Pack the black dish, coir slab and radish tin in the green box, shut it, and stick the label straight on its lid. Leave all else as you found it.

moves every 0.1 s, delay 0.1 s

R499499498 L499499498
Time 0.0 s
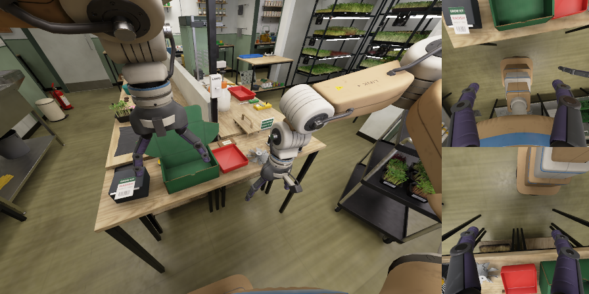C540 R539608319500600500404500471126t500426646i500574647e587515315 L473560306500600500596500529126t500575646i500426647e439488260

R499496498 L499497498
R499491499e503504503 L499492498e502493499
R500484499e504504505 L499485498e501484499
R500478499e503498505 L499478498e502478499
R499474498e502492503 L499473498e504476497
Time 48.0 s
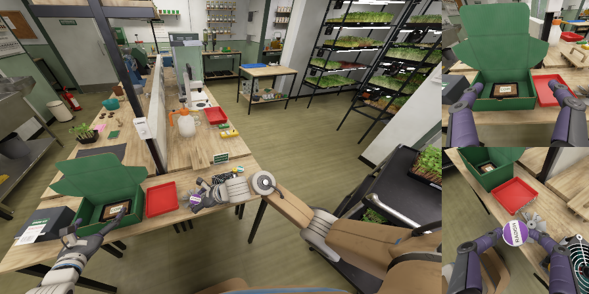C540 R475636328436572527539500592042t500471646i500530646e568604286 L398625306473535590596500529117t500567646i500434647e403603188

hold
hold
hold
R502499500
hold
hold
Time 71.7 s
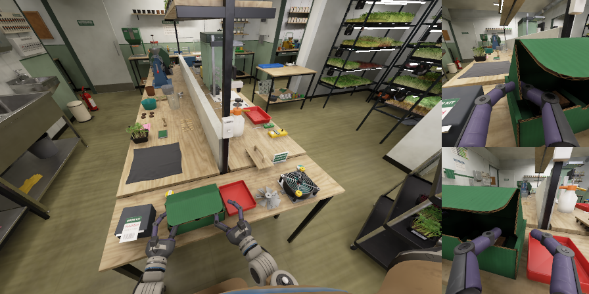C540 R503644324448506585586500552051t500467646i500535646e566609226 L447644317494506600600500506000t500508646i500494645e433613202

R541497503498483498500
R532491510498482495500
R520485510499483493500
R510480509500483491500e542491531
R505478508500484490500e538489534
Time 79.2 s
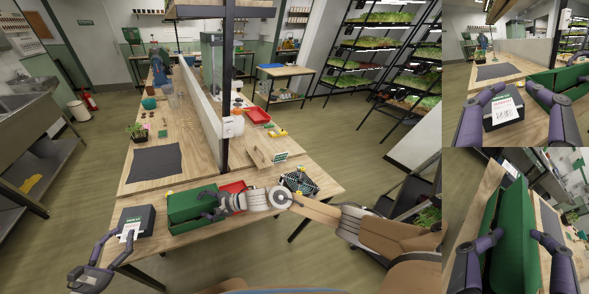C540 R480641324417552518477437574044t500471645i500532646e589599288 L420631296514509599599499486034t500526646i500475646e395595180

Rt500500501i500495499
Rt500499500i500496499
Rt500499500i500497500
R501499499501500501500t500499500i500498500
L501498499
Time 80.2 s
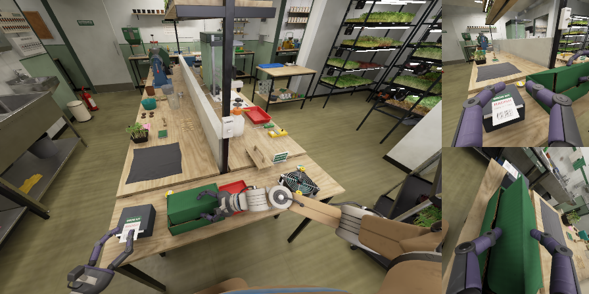C540 R480641324417553516476439576049t500468646i500534647e589599288 L419631296514509599599502486035t500526646i500475646e395595180

R501498497489500497500 L496501493503504515500
R501499497489500497500t500502500i500493499 L495502492503504517500
R501500497490500497500t500506499i500489498 L494502491504505518500
R501501497490500497500t500498500i500497500 L495502491504505518500
R501502496491500497500i500498500 L495502491504505518500
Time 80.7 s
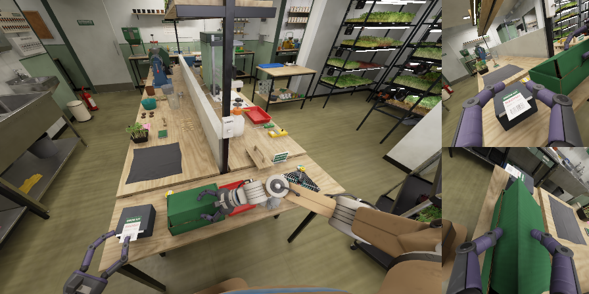C540 R481641322420559506474455586046t500471646i500534646e587597292 L417632292519508598593531480036t500526646i500474647e391592180

R501501496491500497500 L495502491503505518500
R501501496491500497500 L495501491503505518500
R501501497491499497500i500496500 L494501491504505517500
R501501497492499497500 L495502491504505517500
R501501498492500497500i500495500 L495502492504505518500e490491504
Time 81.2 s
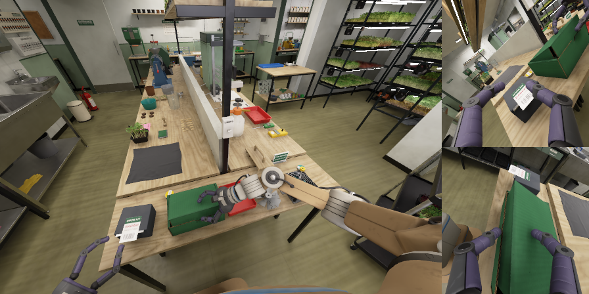C540 R481642321423564496472471592052t500467646i500536647e583595296 L413634287525509596575561475036t500526646i500474647e386587180

R501501497492500497500i500494500 L495502491504505518500e489490504
R501501498492500498500 L494501491504505518500
R501501498493500498500i500493499 L495501491503504518500
R502501498493500498500 L495501491503504518500
R502501498493499497500 L496501491504505518500
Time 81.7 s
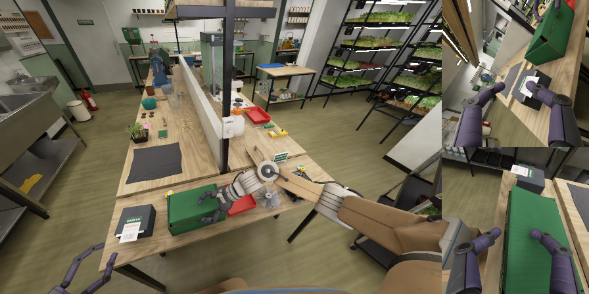C540 R481643320426566488471485595051t500467646i500534647e579593300 L411636283530512595548584474036t500526646i500474647e381583181

R501502498493499497500 L496502492504505518500
R501502498494500498500 L495502492504505518500
R501503498494500499500 L495504493504505518500
R501503499494500499500 L497509494503505518500
R501503499495500498500 L500520502502504514500
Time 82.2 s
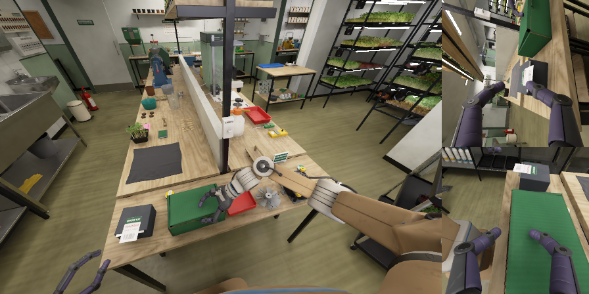C540 R482645319428566479470498595048t500467646i500532646e575591302 L408638279534516593515596478036t500526646i500474647e378579181

R502503499495500498500 L504533512501502508500
R502503499495500498500 L508533519501501503500
R501503499495500498500i500498500 L510522521
R501502499496500499500 L508510516
Ri500499500 L504503507
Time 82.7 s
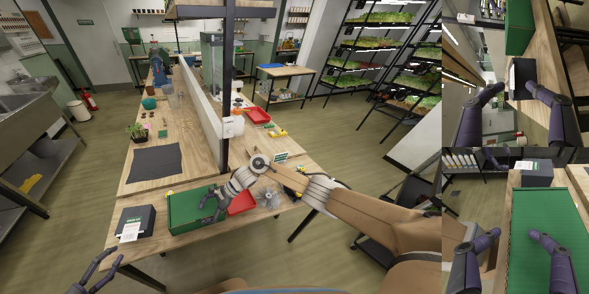C540 R482647319430566473470507595047t500467646i500531646e571589304 L410652287535517592504598480036t500526646i500474647e384590188

R502493499
R503482501i500500501
R508475512501503501500i500502500
R517477528503506503500
R524483539503508504500i500502500
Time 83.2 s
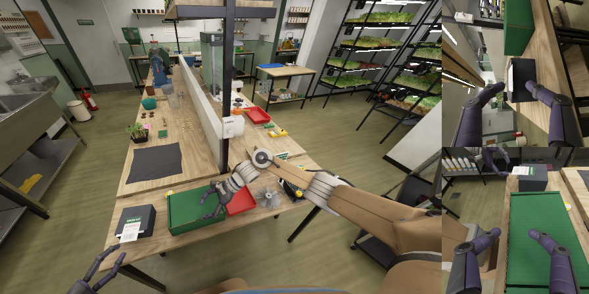C540 R484640323429566476473507596048t500467646i500531647e573588306 L410653287535518592504598479036t500526646i500474647e385592189

R526487543503509505500
R523489538504508505500
R517492528503506503500
R511495518502505502500
hold
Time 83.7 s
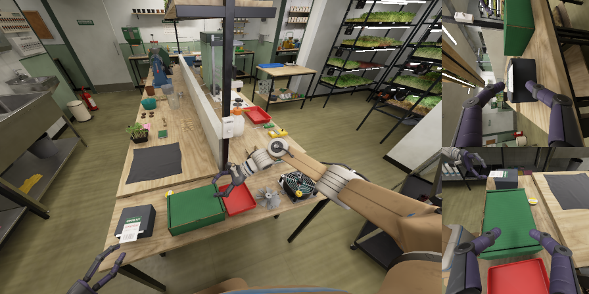C540 R494635343422562489486500599049t500467646i500532647e580583308 L410653287535518592504598479036t500526646i500474647e384591189

R502499500
hold
hold
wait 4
L504498507t500496500i500505500
L507498515500500501500
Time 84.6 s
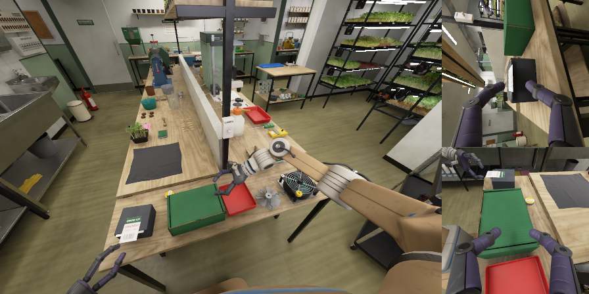C540 R495635344421561491488499599049t500467646i500532647e582583307 L410653288535518592504598479036t500526646i500474647e385591189

L508498518t500496500i500505500
L507498516t500496500i500505500
L505498510t500496500i500505500
Lt500496500i500505500
Lt500496500i500505500
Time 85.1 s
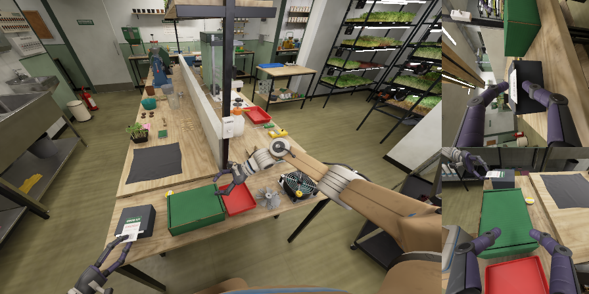C540 R495635344421561491488499599049t500467646i500532647e581583307 L413653295535519592503598479021t500520646i500482647e386594194

Lt500496500i500505500
L500499499t500496500i500505500
Lt500496500i500505500
Lt500496500i500505500
Lt500496500i500505500
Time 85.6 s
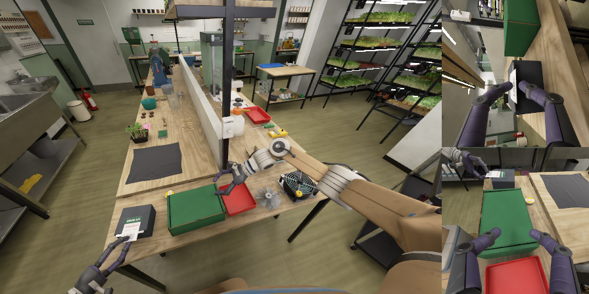C540 R495635344421561491488499599049t500467646i500532647e581583307 L413653295535519592503598479008t500514646i500489647e386594194

Lt500496500i500505500
Lt500496500i500505500
Lt500496500
Lt500496500i500501499
Lt500498499i500505498
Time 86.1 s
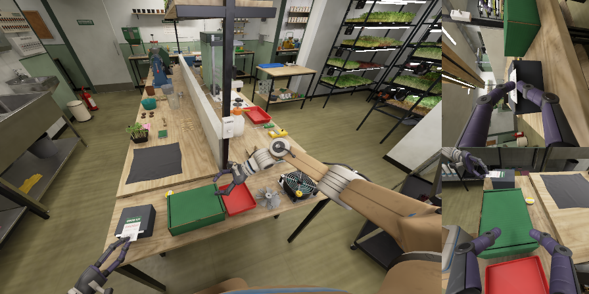C540 R495635344421561491488499599049t500467646i500532647e581583307 L413653295535519592503598479000t500509646i500493647e386594194

Lt500495497i500511495
Lt500492495i500517491
Lt500490495i500517491
Rt500505500i500495500 L501497498i500516492
L500490497
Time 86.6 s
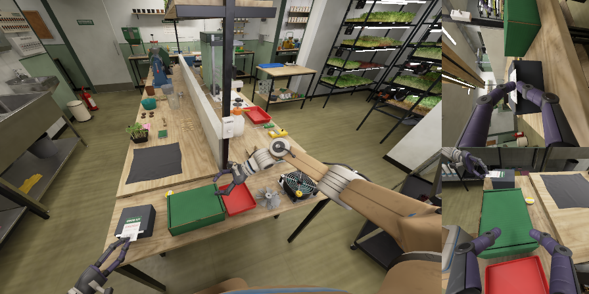C540 R495635344421561491488499599049t500467646i500532647e581583307 L413652295535518592503598479000t500508645i500495646e386594194

Rt500505500i500495500 L499480494
Rt500505500i500495500 L497468488
Rt500505500i500495500 L498460486
Rt500505500i500495500 L510460494500499500500
Rt500505500i500495500 L525466504499498499500
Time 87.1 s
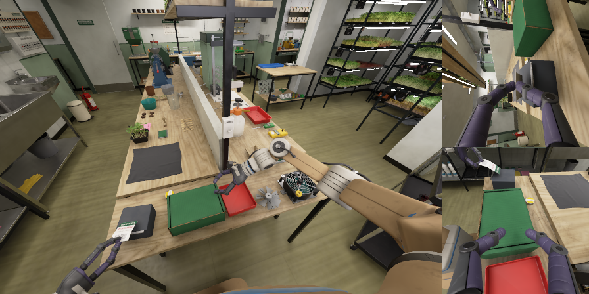C540 R495635344421561491488499599033t500475646i500525647e582583308 L413638292534519592503598478000t500507645i500495646e379585188

Rt500505500i500495500 L537479516498497499500e505509507
Rt500505500i500495500 L545491524497497499500
Rt500505500i500495500 L547497527497498499500
Rt500505500i500495500 L548499526496498499500
Rt500505500i500495500 L548499525496498499500
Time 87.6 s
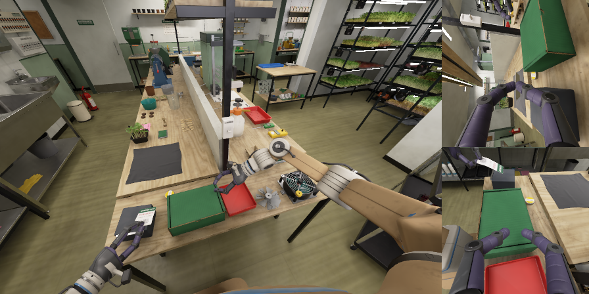C540 R495635344421561491488499599018t500483646i500518647e581583307 L434632302530523592506596474000t500507645i500495646e384592192

Rt500505500i500495500 L548498526496498500500
Rt500505500i500495500 L548498527496497500500
Rt500505500i500495500 L547499526496497499500
Rt500505500i500495500 L547499525496497499500
Rt500505500i500495500 L543498524497498499500e542514530
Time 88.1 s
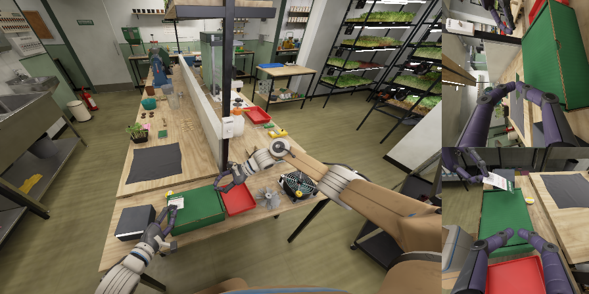C540 R495635344421561491488499599003t500490646i500511647e581583307 L459632317526530592509594467000t500507645i500495646e405608205

Rt500504500i500495500 L533498518497498499500e531508525
Rt500501500i500497499 L524498513
Rt500506497i500490496 L512499505
L503499500
Rt500504499i500494498
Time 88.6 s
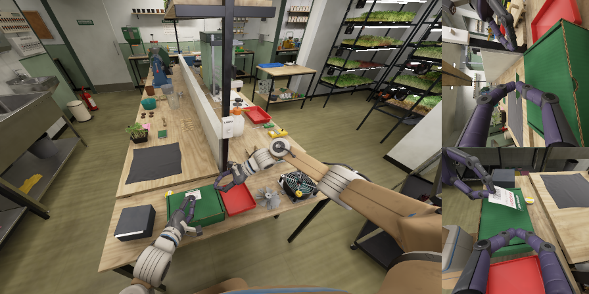C540 R495635343421561491488499599000t500494646i500507647e581583307 L472632325524532592511593464000t500507645i500495646e421612215

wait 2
Rt500503498
L498499499
L497499499
Ri500495498
hold
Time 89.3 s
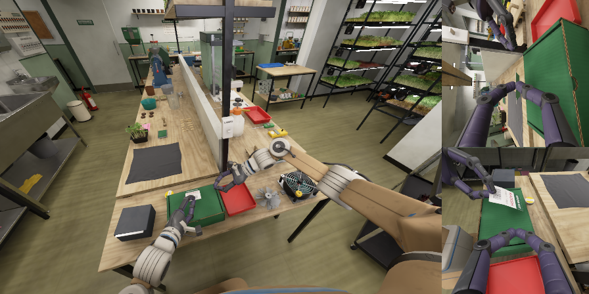C540 R495635343421561491488499599000t500494646i500507647e581583307 L472632325524532592511593464000t500507645i500495646e421612215

hold
R495499498 L500504500496500499500
R491500498 L500509501493499498500
R486501499 L499511502492499497500
R484501498i500496498 L499511501491500497500
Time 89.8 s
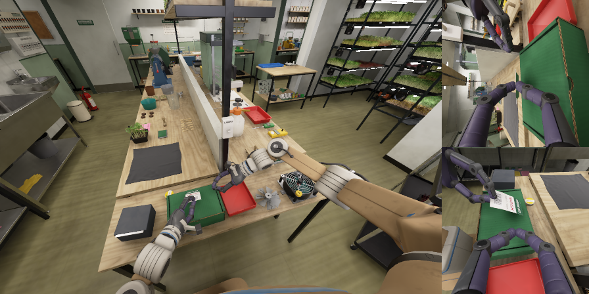C540 R492635344421561491488499599000t500494646i500507647e580583307 L472635326524538589513590458000t500507645i500495646e421612216

R480502497 L499508499492500498500
R478503498t500503499 L500506497493500498500
R476503498500500499500 L501506497493500498500
R476504497 L500506497493500498500
R478505497 L500505497494500498500
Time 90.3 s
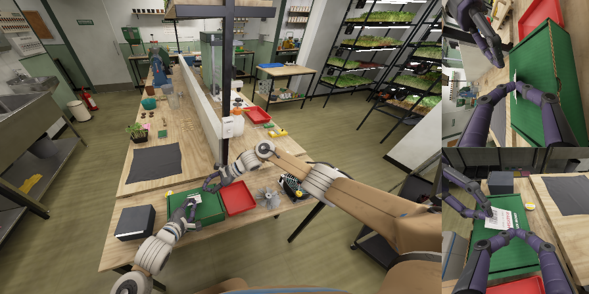C540 R481638343422562490487500599000t500494646i500507647e571583309 L472640325525549583517583446000t500507645i500495646e421612219

R481506497500500500500t500502498 L500504498494500498500
R485507495i500496498 L500503498495500498500
R488506496 L500503498495500499500
R490507496 L500503498495500499500
R491507495 L500502499496500499500
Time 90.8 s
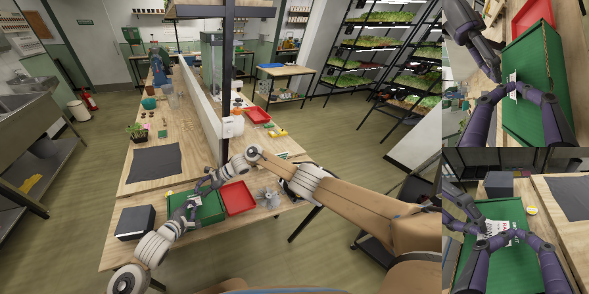C540 R472642342422561489487500599000t500493645i500506646e561583309 L472643325527557578519576438000t500507645i500495646e422612220

R493507496 L500501498
R494507496
R496506497
R498505498
R500504498
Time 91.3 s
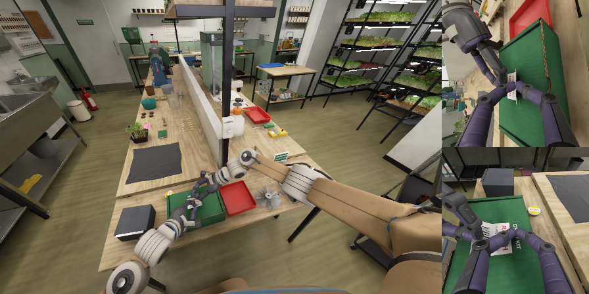C540 R469646341422562490487500599000t500493645i500506646e556583308 L472644324527558576520574436000t500507645i500495646e422612221

R501503498
Ri500497499
R501502497t500505498i500494497
Rt500510496i500487494
Rt500513494i500482491
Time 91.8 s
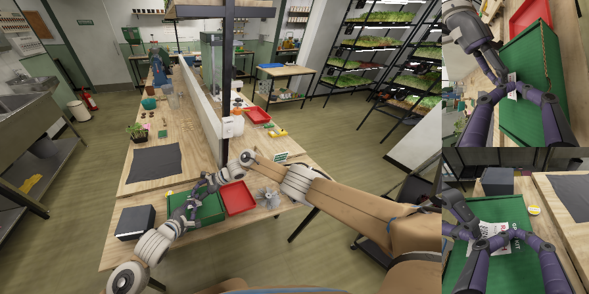C540 R469647341421561490487500599000t500493645i500506646e555583308 L472644325527558576520574436000t500507645i500495646e422612221

Rt500513494
hold
Ri500482491 L501498500
L502498500
Rt500513495i500481491
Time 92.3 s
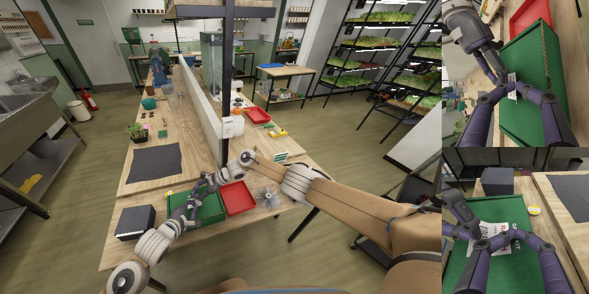C540 R469647341421561490487500599000t500495645i500506646e555583308 L472644325527558576520574436000t500507645i500495646e422612221

L501499499
hold
hold
Lt500495498i500507497
Lt500499500i500501500
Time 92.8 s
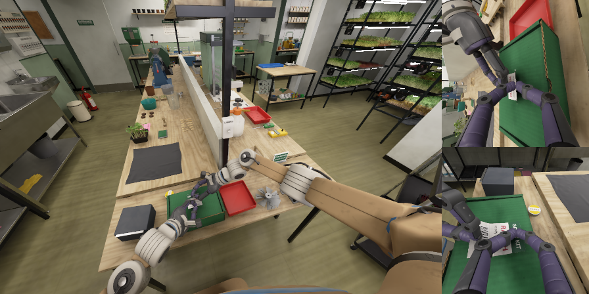C540 R469647341421561490487500599000t500495645i500506646e555583309 L473644325527558576520574436000t500507645i500495646e422612221

Lt500502500i500498500
Lt500504500i500496500
Lt500508500i500491500
Lt500509500i500491500
Lt500509500i500494500
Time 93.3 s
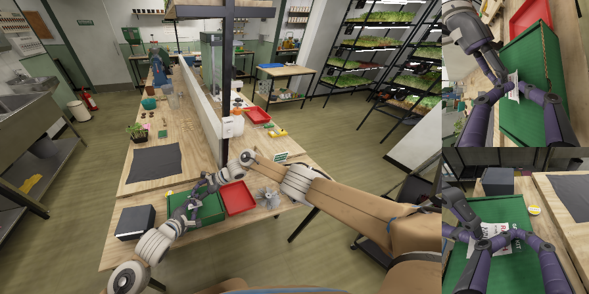C540 R469647341421561490487500599000t500496645i500506646e555583309 L473644325527558576520574436007t500513645i500489646e422612221

Lt500507501
L500498498499500499500
L501498497498500499500
L501498496497501499500t500501500
L501498496496501499500t500499500
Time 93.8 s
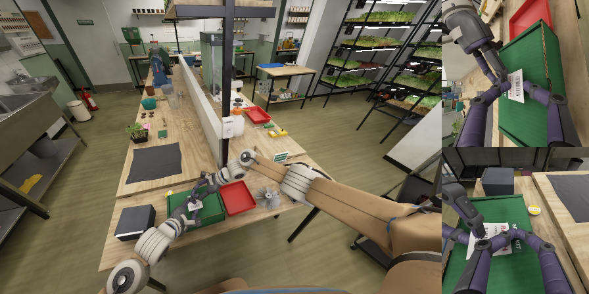C540 R469647341422561490487500599000t500495646i500506646e555583308 L473644325528560575521573435018t500520646i500485646e422612221

L501498495496500499500
L502498495496500499500t500499500
L502498495496500499500
L502498495496500499500
L500498496496500499500t500498500
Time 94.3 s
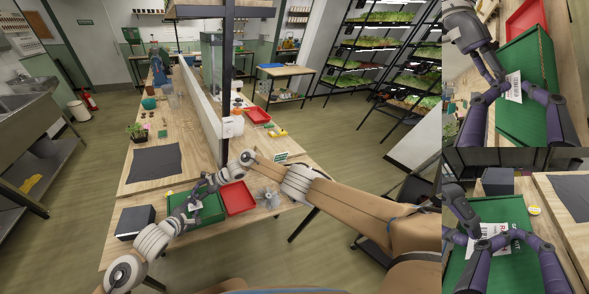C540 R469647341421561490487500599000t500495646i500506646e555583308 L473643323529564571522568430017t500519646i500485646e423611222

L500498496496500499500t500497500
L501497492
L501494484
L493491481501500500500
L479488483503500501500e480499483
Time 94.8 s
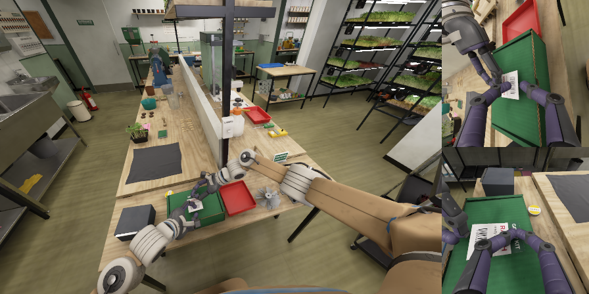C540 R469647341421561490487500599000t500495646i500506646e554583309 L473642318530567568522565427014t500516646i500485646e423612220

L471489488504500501500
L474491491504500501500
L483493494503500501500
hold
hold
